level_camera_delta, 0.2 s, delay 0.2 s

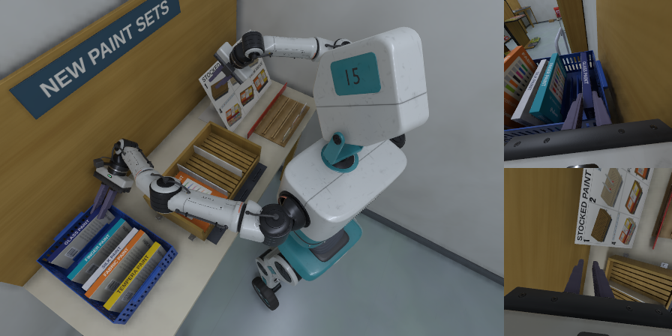R -98 729 816, -50 82 28, 71 57 -41, 22. L -500 959 373, -42 58 -70, -85 0 52, 22. Base. Camera 1057, 5 85 52, 100 -5 0

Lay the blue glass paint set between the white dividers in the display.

R501500500500500500500 L501418498502501501496 B500500500
